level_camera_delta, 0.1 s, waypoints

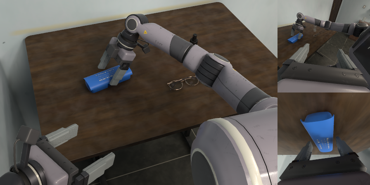R -86 752 786, -46 86 -21, 53 7 -85, 78. L -84 523 338, 62 32 71, 76 -2 -65, 94. Camera 790, 2 73 68, 100 -3 0

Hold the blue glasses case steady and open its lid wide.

R499517503500502501500
